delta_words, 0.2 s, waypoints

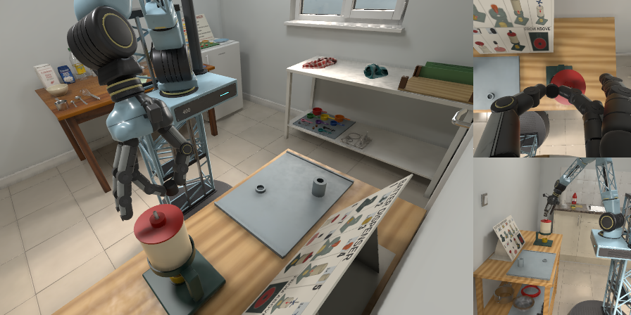R -163 323 374, 26 92 -30, -77 1 -64, 20, tips 0 -23 175, 30 96 176, 0 21 178, -30 96 176. Camera 1418, -4 59 81, 100 7 0

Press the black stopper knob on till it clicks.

R left 32 down 4 near 32 cw 16 close 15t500527488i500500500m500459478r500500500
